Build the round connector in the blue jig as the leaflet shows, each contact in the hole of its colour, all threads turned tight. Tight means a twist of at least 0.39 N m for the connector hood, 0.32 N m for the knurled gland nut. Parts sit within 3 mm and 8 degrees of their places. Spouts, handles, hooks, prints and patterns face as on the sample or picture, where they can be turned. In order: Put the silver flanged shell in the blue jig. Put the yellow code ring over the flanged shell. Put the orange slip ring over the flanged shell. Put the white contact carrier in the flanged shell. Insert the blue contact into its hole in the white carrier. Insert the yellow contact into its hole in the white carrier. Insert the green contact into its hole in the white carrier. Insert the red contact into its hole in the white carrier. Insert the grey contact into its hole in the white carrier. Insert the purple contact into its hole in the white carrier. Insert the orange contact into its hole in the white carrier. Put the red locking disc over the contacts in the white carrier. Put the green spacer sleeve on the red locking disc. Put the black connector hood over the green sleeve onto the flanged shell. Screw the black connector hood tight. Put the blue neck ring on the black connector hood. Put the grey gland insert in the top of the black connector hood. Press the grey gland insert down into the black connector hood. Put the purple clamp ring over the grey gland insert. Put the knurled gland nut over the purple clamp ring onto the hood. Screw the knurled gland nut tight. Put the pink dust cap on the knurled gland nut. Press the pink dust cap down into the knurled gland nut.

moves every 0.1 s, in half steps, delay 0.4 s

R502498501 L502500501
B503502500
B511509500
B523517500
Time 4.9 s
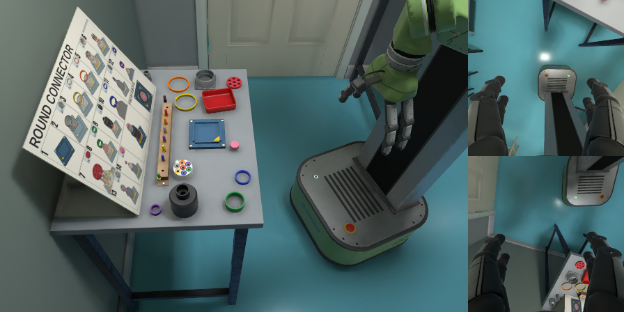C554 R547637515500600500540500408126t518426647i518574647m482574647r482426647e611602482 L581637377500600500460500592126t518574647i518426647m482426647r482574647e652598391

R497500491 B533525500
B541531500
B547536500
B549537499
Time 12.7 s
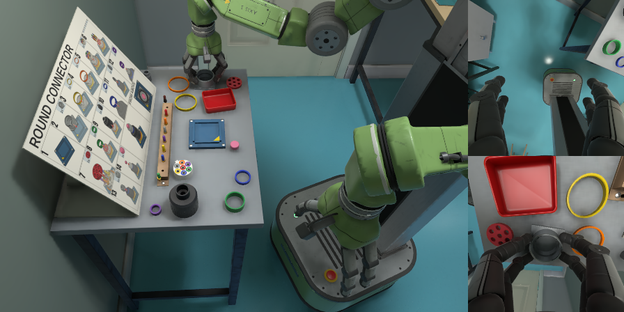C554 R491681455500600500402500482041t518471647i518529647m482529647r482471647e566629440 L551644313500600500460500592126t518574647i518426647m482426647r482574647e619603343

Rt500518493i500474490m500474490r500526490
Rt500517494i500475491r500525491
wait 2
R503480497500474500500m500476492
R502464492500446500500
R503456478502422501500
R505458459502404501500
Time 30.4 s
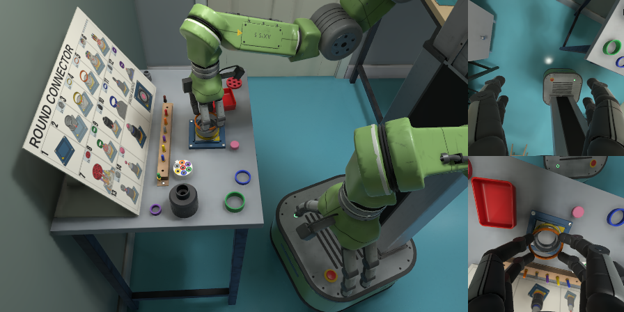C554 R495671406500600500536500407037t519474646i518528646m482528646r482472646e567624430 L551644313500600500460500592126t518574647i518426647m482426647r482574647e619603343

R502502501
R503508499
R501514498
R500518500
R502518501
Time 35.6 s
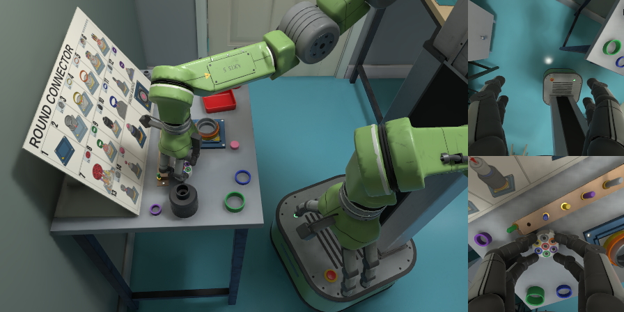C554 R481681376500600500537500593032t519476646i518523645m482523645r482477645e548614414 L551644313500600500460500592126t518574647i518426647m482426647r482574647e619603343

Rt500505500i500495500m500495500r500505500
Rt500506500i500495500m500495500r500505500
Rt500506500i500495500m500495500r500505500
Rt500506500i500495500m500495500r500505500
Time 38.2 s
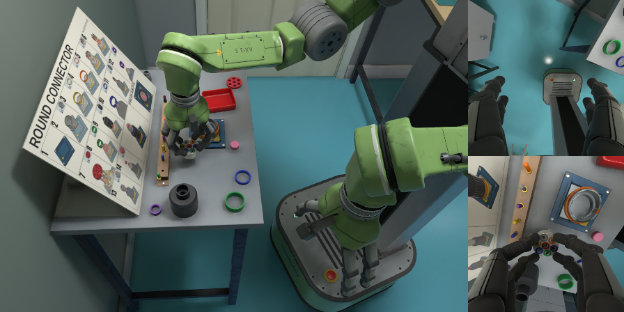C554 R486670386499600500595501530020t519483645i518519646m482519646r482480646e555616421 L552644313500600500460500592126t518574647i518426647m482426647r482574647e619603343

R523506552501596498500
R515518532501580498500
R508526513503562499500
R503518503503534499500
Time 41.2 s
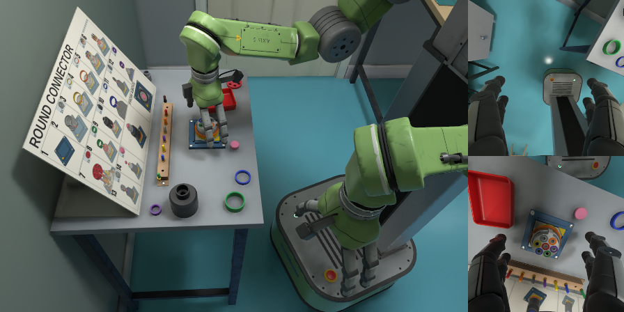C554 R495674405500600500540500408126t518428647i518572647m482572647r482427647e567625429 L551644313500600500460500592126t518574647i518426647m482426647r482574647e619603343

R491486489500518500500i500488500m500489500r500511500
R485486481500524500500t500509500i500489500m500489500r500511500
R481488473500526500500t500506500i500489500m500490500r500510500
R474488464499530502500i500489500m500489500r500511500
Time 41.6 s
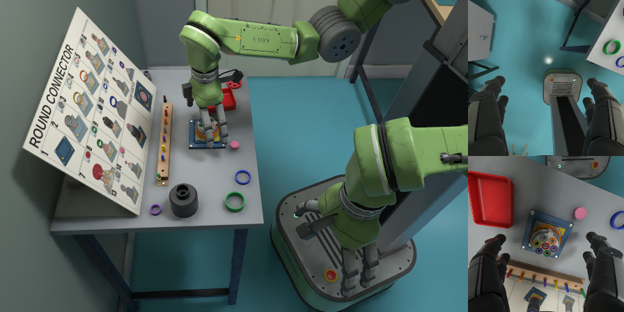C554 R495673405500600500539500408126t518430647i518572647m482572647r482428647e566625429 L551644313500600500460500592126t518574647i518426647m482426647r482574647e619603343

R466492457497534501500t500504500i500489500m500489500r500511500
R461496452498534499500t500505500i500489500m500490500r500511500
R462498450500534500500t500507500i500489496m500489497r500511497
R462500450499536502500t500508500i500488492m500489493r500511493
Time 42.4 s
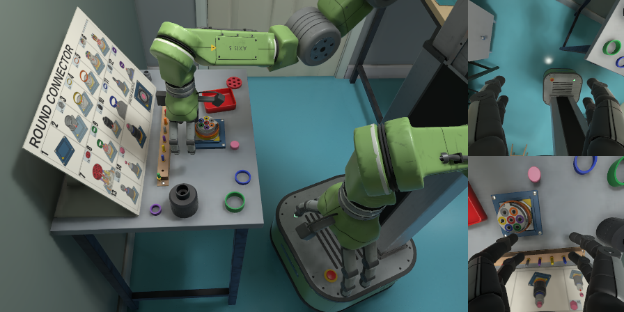C554 R482670390500600500495500400078t518449647i518543645m482544646r482456646e552621421 L551644313500600500460500592126t518574647i518426647m482426647r482574647e619603343

R487514483497528501500t500511487i500490499m500491499r500509499
R495516490499524502500t500510490i500488499m500488499r500512499
R497514495499520502500t500508494i500495500m500492500r500507500
R498508499t500506498i500495500r500505500
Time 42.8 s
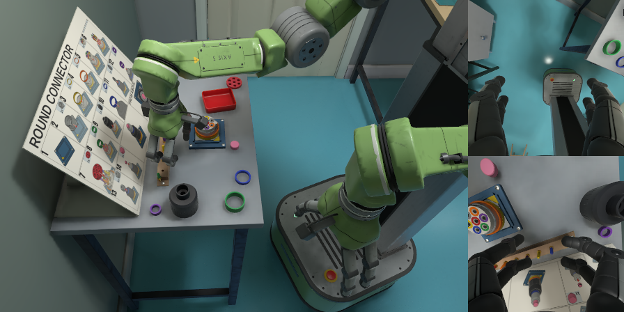C554 R475673381500600501469501405053t518460642i518529631m482529631r482471631e545617415 L551644313500600500460500592126t518574647i518426647m482426647r482574647e619603343

R502504501t500505500i500496500m500496500r500504500
R502500501500500500500t500505500
Rt500507500
R501498503t500507500
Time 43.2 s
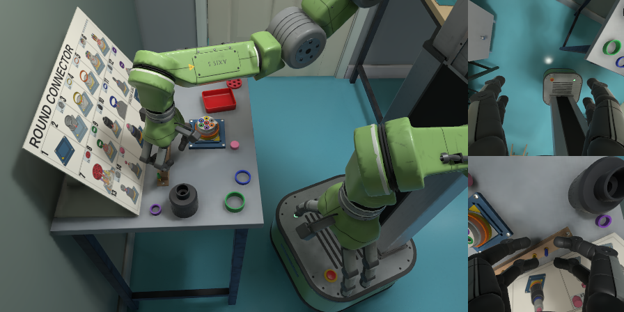C554 R473676379500600500454500411031t518472631i518519631m482518631r482481631e542616414 L551644313500600500460500592126t518574647i518426647m482426647r482574647e619603343

Rt500506500
Rt500501500m500499500r500501500
Rt500502498i500496498m500496498r500505498
R502500501t500502500i500500501m500501500r500501500
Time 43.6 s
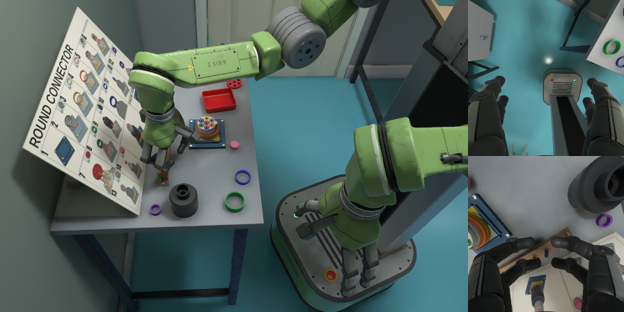C554 R473676379500600500454500411020t518479631i518515630m482515631r482485631e542616414 L551644313500600500460500592126t518574647i518426647m482426647r482574647e619603343

R500510500t500503499i500496498m500496498r500504498
R500518500t500502501i500502501m500502501r500498501
R500520500
R502518501
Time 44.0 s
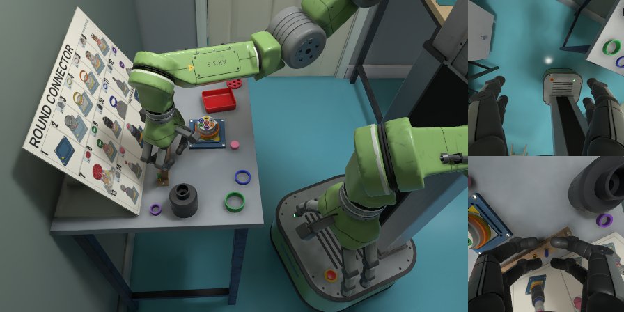C554 R473676379500600500454500411014t518483630i518513630m482513630r482487630e542616414 L551644313500600500460500592126t518574647i518426647m482426647r482574647e619603343

R501510503
hold
R502500501
hold
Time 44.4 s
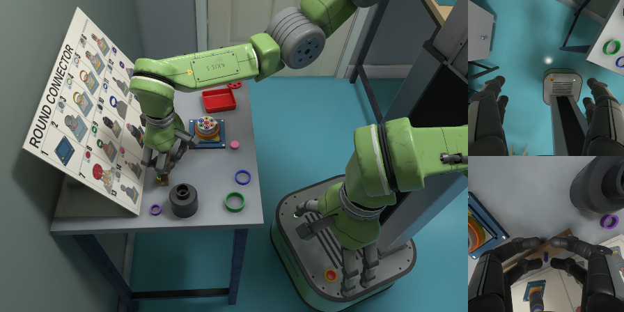C554 R473680379500600500454500411013t518485631i518514630m482514630r482486630e542617414 L551644313500600500460500592126t518574647i518426647m482426647r482574647e619603343

hold
Rt500501500m500499500
Rt500505500i500495500m500495500r500505500
R502498501t500505500
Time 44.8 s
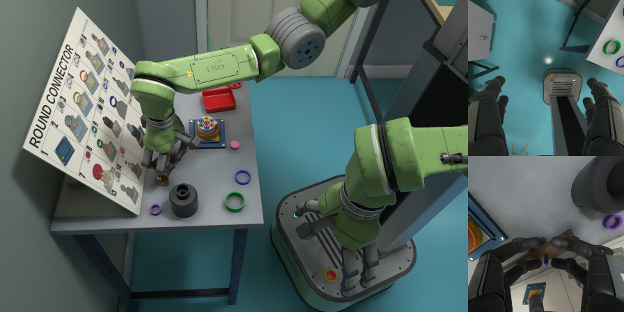C554 R473681379500600500454500411013t518485631i518515630m482515631r482486631e542617414 L551644313500600500460500592126t518574647i518426647m482426647r482574647e619603343

Rt500505500i500495500m500495500r500505500
Rt500504500i500495500m500495500r500505500
Rt500503500i500495500m500499500r500501500
Rt500503500i500495500
Rt500499499i500499499m500498498r500502498
Rt500501498i500497497m500494497r500506497
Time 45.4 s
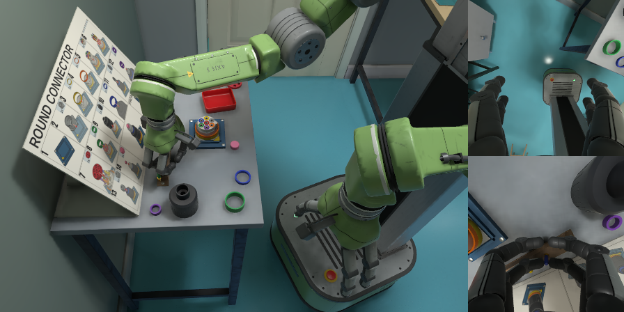C554 R473681379500600500454500411004t518490631i518510631m482511631r482490631e542617414 L551644313500600500460500592126t518574647i518426647m482426647r482574647e619603343

Ri500498498m500495498r500505498
Rt500503498i500495497m500492496r500508496
Rt500502499i500497498m500494497r500506497
R502488501t500501500i500499499m500496498r500504498
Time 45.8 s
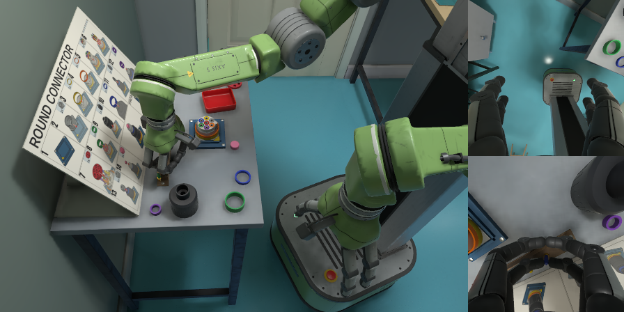C554 R473681379500600500454500411000t518493631i518507631m482510631r482490631e542617414 L551644313500600500460500592126t518574647i518426647m482426647r482574647e619603343

R502472501
R511458512500490500500
R524448531500474500500
R541452555500456500500
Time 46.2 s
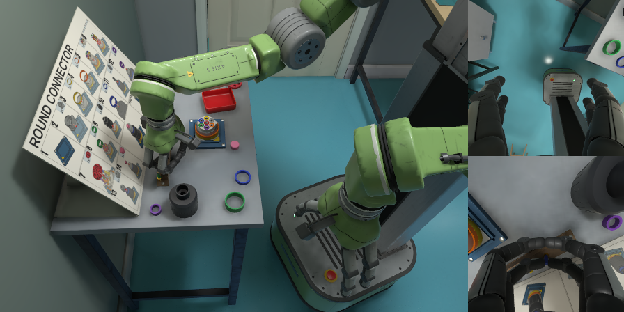C554 R473681379500600500454500411000t518493630i518506629m482509631r482491631e542617414 L551644313500600500460500592126t518574647i518426647m482426647r482574647e619603343

R554460574500442500500
R560470587501436498500
R563474590501432498500
R558484582503432499500
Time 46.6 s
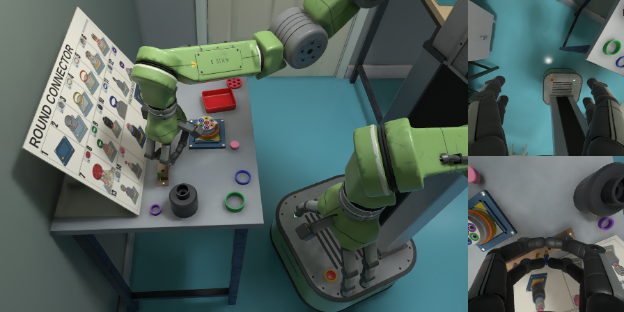C554 R475673381500600500462500408000t518493630i518506629m482509631r482491631e545618416 L551644313500600500460500592126t518574647i518426647m482426647r482574647e619603343

R551498569503432499500
R535512549503440499500
R519522527503450499500
R507518511503468499500
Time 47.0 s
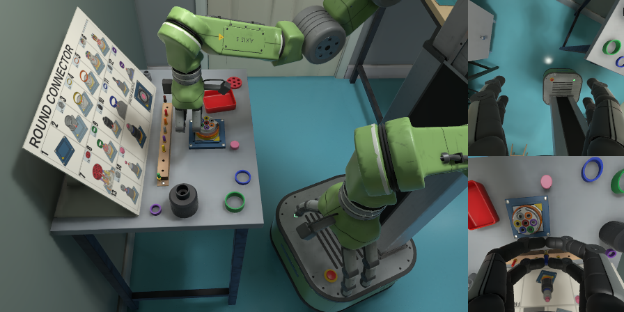C554 R487666399499600499507499400000t518493630i518506629m482509631r482491631e558622426 L552644313500600500460500592126t518574647i518426647m482426647r482574647e619603343

R503510503
R502502501500498500500
hold
hold
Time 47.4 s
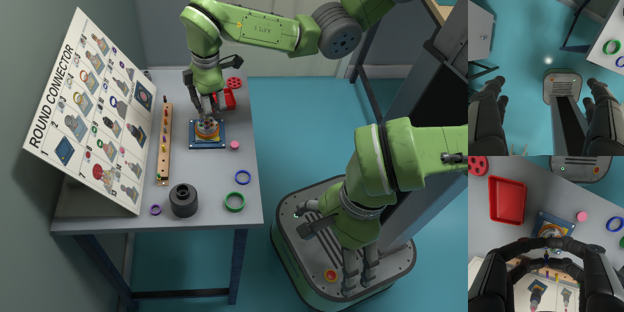C554 R495668409500600499549500413000t518493630i518506629m482509631r482491631e567623431 L552644313500600500460500592126t518574647i518426647m482426647r482574647e619603343

hold
hold
R500502500
R500506500
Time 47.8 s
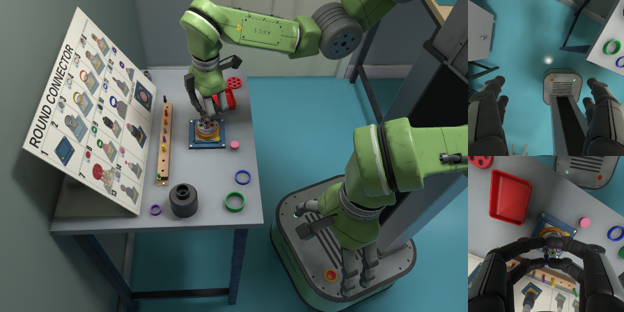C554 R495669410500600500554500416000t518493630i518506629m482509631r482491631e567623431 L551644313500600500460500592126t518574647i518426647m482426647r482574647e619603343

R502508501
R502508501
R502508501
R502506501
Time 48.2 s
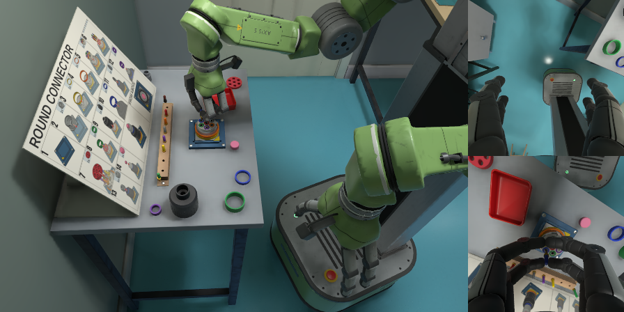C554 R495670410500600500554500416000t518493630i518506629m482509631r482491631e567624431 L551644313500600500460500592126t518574647i518426647m482426647r482574647e619603343

hold
hold
hold
R502498501t500499500i500499500m500497499r500503499
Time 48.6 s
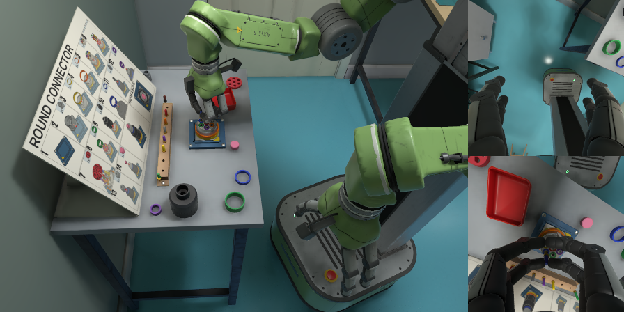C554 R495672410500600500554500416000t518493630i518506629m482509631r482491630e568624431 L551644313500600500460500592126t518574647i518426647m482426647r482574647e619603343

R502496501t500497500i500503500m500500499r500500499
R502490501t500494501i500507501m500504500r500496500
R502482501t500494501i500508501m500505500r500495500
R502476501m500505500r500495500
R501476498t500498500m500503500r500497500
R501484498m500501500
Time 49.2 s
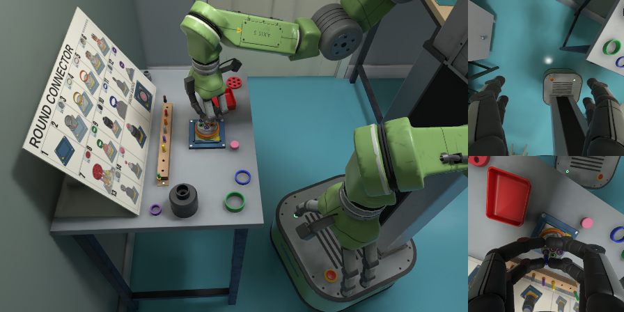C554 R495672410500600500554500416000t518492630i518507630m482510631r482491631e568624431 L551644313500600500460500592126t518574647i518426647m482426647r482574647e619603343

hold
hold
hold
Rt500505500i500495500m500495500r500505500
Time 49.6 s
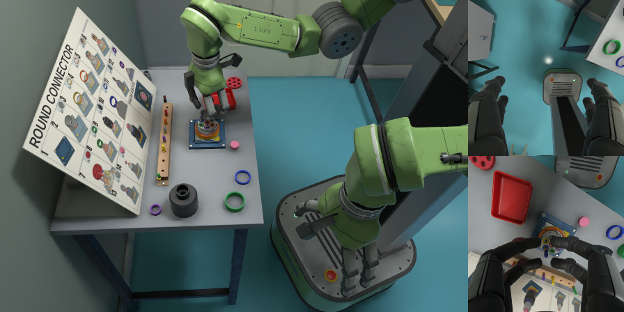C554 R495667410500600500554500416012t518486631i518514631m482515630r482486630e567623431 L551644313500600500460500592126t518574647i518426647m482426647r482574647e619603343

R502500501
Rt500505500i500495500m500495500r500505500
R502500501t500504500i500495500m500495500r500505500
Rt500503500i500495500m500495500r500505500
Rt500503500i500495500m500495500r500505500
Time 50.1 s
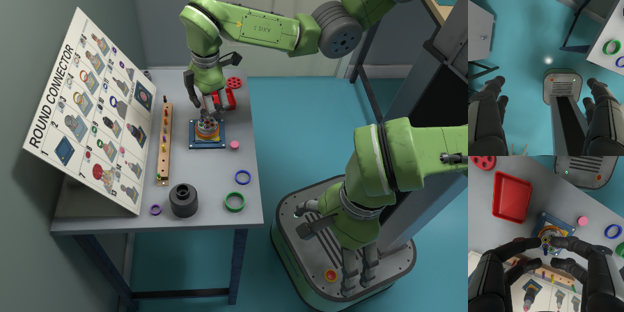C554 R495667409500600500554500416009t518488631i518513631m482513631r482487631e567623430 L551644313500600500460500592126t518574647i518426647m482426647r482574647e619603343

Rt500500499i500499499m500499499r500501499
Rt500505496i500491494m500491494r500509494
Rt500503498i500496497m500496497r500504497
Rt500504498i500493497m500493497r500507497
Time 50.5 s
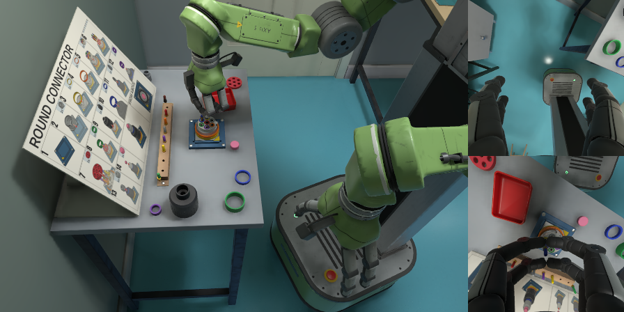C554 R495667409500600500554500416000t518493631i518507631m482507631r482493631e567623430 L551644313500600500460500592126t518574647i518426647m482426647r482574647e619603343

R502500501t500502500i500497499m500497499r500503499
R505504504
R507506504t500501499i500498498m500498498r500502498
R505506504i500498498
R504504501
R502510501m500498499r500502499
R500516500
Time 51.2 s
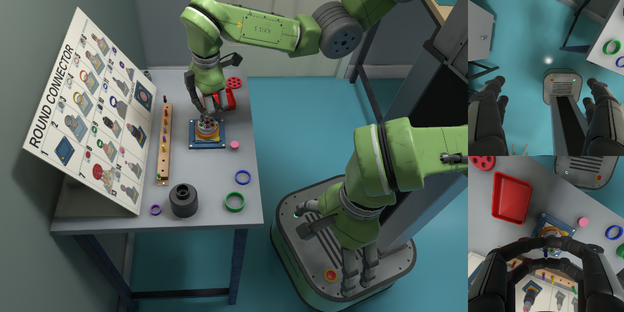C554 R496668410500600500554500416000t518493631i518506631m482506630r482494630e567623431 L551644313500600500460500592126t518574647i518426647m482426647r482574647e619603343

R501520503
R503522503
R504524501
R504524501
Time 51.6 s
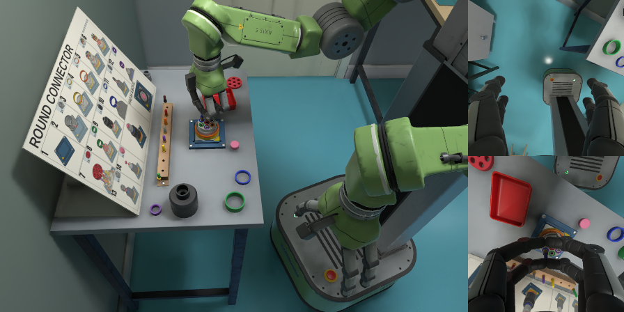C554 R496670410500600500554500416000t518493630i518506630m482506629r482494629e568624431 L551644313500600500460500592126t518574647i518426647m482426647r482574647e619603343

R506526502
R507528504
R507528504t500501499m500499502r500502502
hold
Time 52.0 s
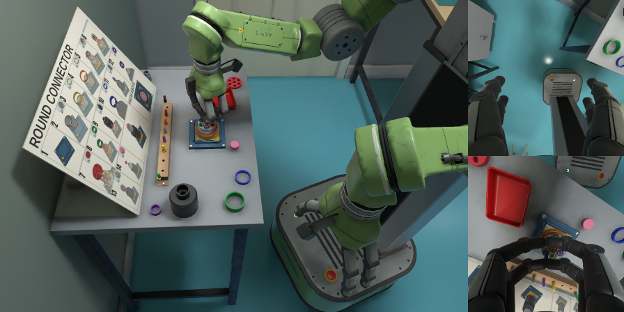C554 R495672410499600499554500416000t518493630i518506630m482506628r482494628e568625431 L552644313500600500460500592126t518574647i518426647m482426647r482574647e619603343

Ri500498499
hold
R508522502r500501503
R504504501t500499500i500501500m500501504r500498504
R502484501t500494500i500506500m500506504r500494504
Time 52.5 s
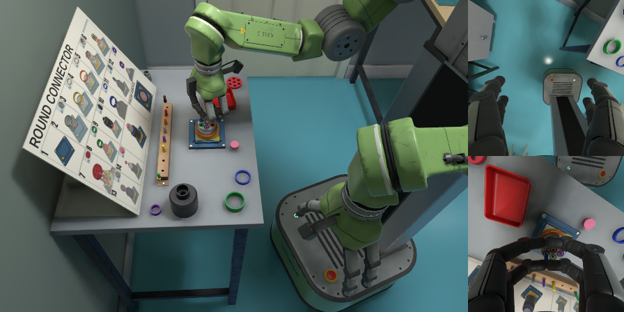C554 R495673410497600499554500416000t518493630i518506630m482507626r482494626e569625431 L552644313500600500460500592126t518574647i518426647m482426647r482574647e619603343

R498470499t500492501i500510501m500510504r500490504
R494464494501504498500t500493501
R481470475500524500500r500495501
R462482454500548500500i500502500m500502500
R445500438500572500500
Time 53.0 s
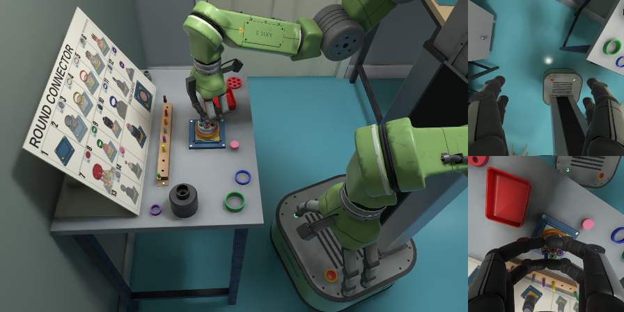C554 R495672410499600499554500416000t518491630i518507630m482508629r482492629e568625431 L551644313500600500460500592126t518574647i518426647m482426647r482574647e619603343

R433516428500590500500
R431526427500596500500t500501500i500499500m500499500r500501500
R438532433499594502500
R457540450499582504500
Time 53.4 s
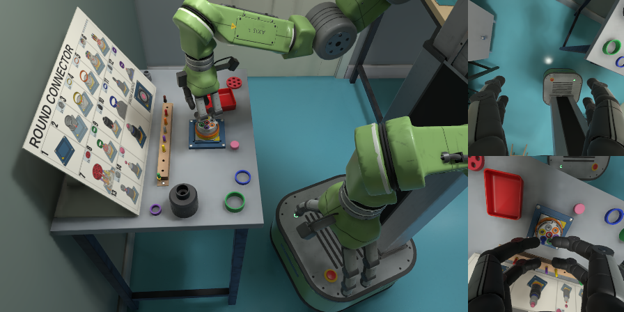C554 R491666405500600500537500407015t518484631i518516631m482516631r482484631e562622428 L552644313500600500460500592126t518574647i518426647m482426647r482574647e619603343

R476548471497564503500
R491544489497536501500
R499532497
R501518503
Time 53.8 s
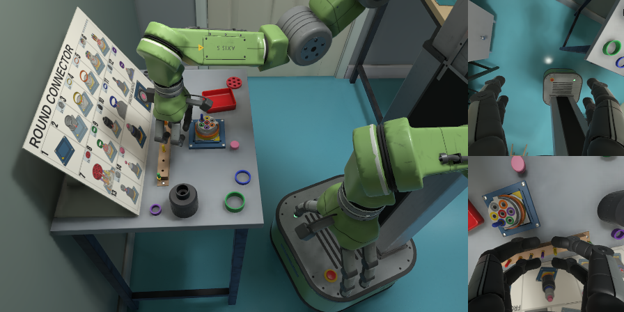C554 R476671389501600501471501404014t518485631i518515631m482515631r482485631e546619419 L551644313500600500460500592126t518574647i518426647m482426647r482574647e619603343

R501508503499500502500
hold
hold
hold
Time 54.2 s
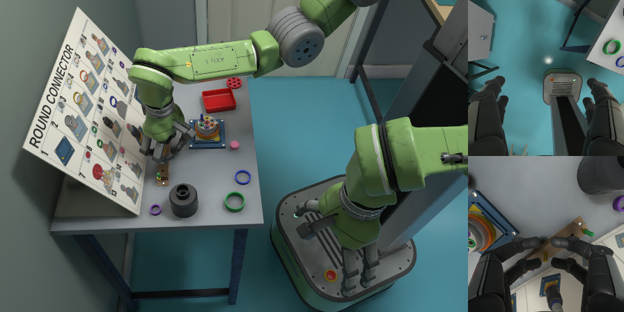C554 R473680385501600500443501418014t518485631i518515631m482515631r482485631e543618417 L552644313500600500460500592126t518574647i518426647m482426647r482574647e619603343

Rt500505500i500495500m500495500r500505500
hold
Ri500495500m500495500r500505500
Rt500504500i500495500m500495500r500505500
Rt500504500i500495500m500495500r500505500
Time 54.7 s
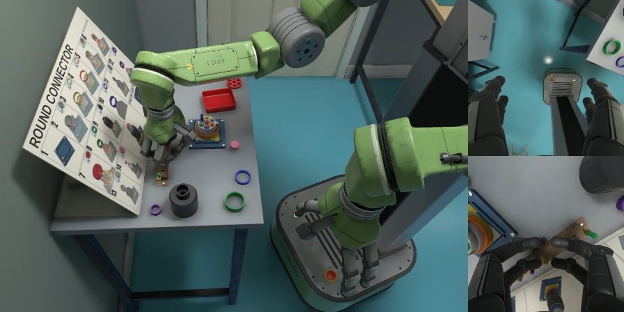C554 R473681385500600500443500418014t518485631i518515631m482515631r482485631e543619417 L551644313500600500460500592126t518574647i518426647m482426647r482574647e619603343

Ri500495500m500500499r500500499
Ri500499500m500498499r500502499
Rt500501498i500497497m500495497r500505497
hold
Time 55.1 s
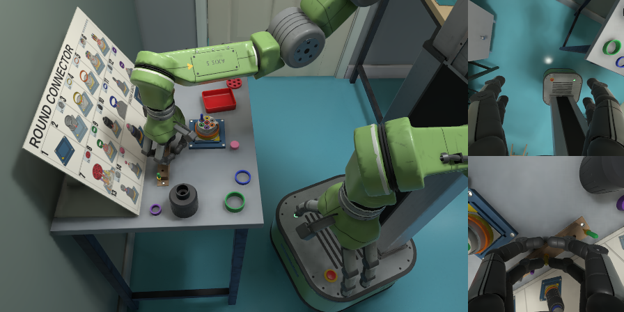C554 R473681385500600500443500418003t518490631i518509631m482510631r482490631e543619417 L551644313500600500460500592126t518574647i518426647m482426647r482574647e619603343

Rt500502497i500494496m500492496r500508496
Rt500500499i500498499m500496498r500504498
R502490501m500496498r500504498
R502474501
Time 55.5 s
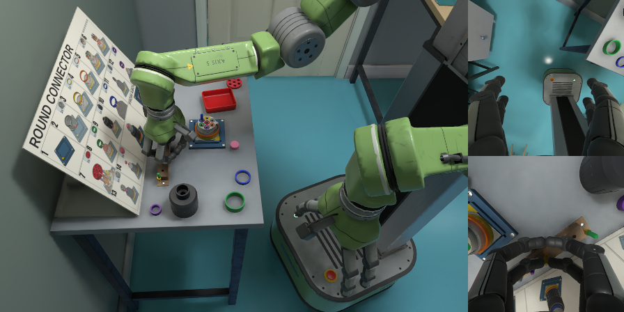C554 R473681385500600500443500418000t518493631i518507631m482510631r482490631e543619417 L551644313500600500460500592126t518574647i518426647m482426647r482574647e619603343

R508458507499492502500
R520444517500478500500
R537442535500462500500
R554446555500448500500
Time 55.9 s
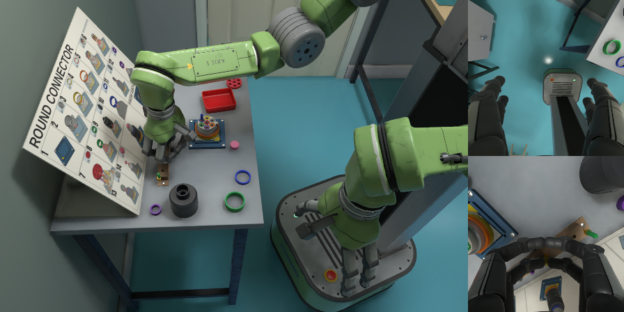C554 R473681385500600500443500418000t518492630i518505630m482509631r482491631e543619417 L551644313500600500460500592126t518574647i518426647m482426647r482574647e619603343

R568456568501442498500
R571460573501440498500
R569470571503440499500
R563482565503440499500
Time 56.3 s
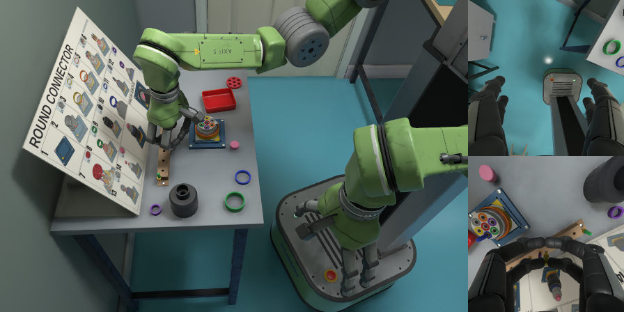C554 R476670389499600500457499410000t518492630i518505630m482509631r482491631e547620419 L551644313500600500460500592126t518574647i518426647m482426647r482574647e619603343

R550502552503440499500
R533528534503438499500
R517540518501444498500
R506538506501454498500
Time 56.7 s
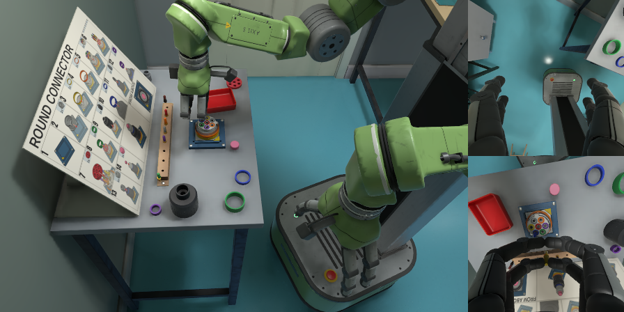C554 R491662404499600499499499400000t518492630i518505630m482509631r482491631e561622428 L552644313500600500460500592126t518574647i518426647m482426647r482574647e619603343

R504524501503470499500
R504510501
R504502501500498500500
R502500501
